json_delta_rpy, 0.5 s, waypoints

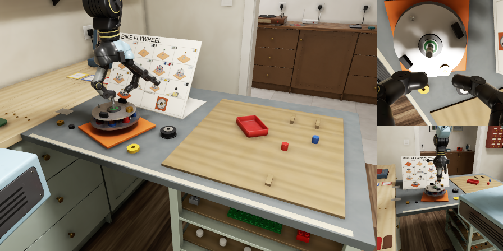R 675 43 142, 5 -2 -100, 82 -57 5, 35, tips 0 -31 158, 30 124 158, 0 28 160, -30 125 157. Camera -69 -413 474, 84 25 -48, 28 -96 -2

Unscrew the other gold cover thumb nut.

{"arm": {"position": {"x": 3.1, "y": -24.4, "z": -34.9}, "rotation": {"roll": -0.4, "pitch": 0.3, "yaw": -18.6}, "thumb": {"thumb_x": 0.0, "thumb_y": 0.4, "thumb_z": -0.1}, "index": {"index_x": 0.0, "index_y": 1.4, "index_z": -0.6}, "middle": {"middle_x": 0.0, "middle_y": 0.3, "middle_z": 0.4}, "ring": {"ring_x": 0.0, "ring_y": 0.2, "ring_z": 0.1}}}
